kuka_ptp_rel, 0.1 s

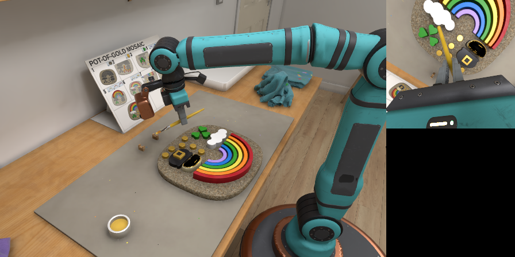R joints -38 -5 104 -6 92 -28, 472 296 152, -9 -20 -98, -92 40 0, 10. Camera -124 783 645, 61 -55 -57, -65 -76 2

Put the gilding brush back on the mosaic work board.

PTP_REL {A1 0.54, A2 0.28, A3 -0.40, A4 1.34, A5 -0.70, A6 6.11}
GRIP(6.4)
